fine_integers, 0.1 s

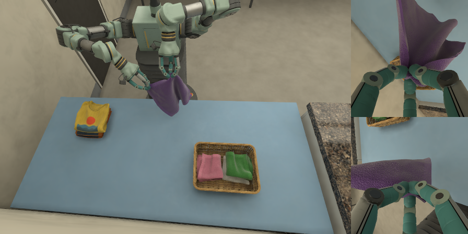R 499 5 1100, 21 65 -73, -43 -61 -66, 0, tips 0 -7 147, 5 1 148, -9 6 149. L 492 128 1184, 47 0 -88, -88 2 -47, 4, tips 0 8 146, 6 -7 146, -12 -6 145. Base. Camera 1082 250 1835, -49 -10 -87, -9 99 -7
49949,491,110044,-23076,6357,-468,0,0,-678,14699,461,149,14756,-933,593,14854,49164,12773,118385,-19253,19635,-4769,402,0,807,14629,568,-689,14640,-1167,-579,14478,0,0,0

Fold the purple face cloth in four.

49566,-921,111350,-24031,6401,-1267,5219,0,2560,12246,-3440,-1958,10626,3307,-1884,10584,48897,12467,117960,-18069,20573,-4394,3860,0,-2319,12324,-2812,1653,11030,2290,1303,11389,2,6,1
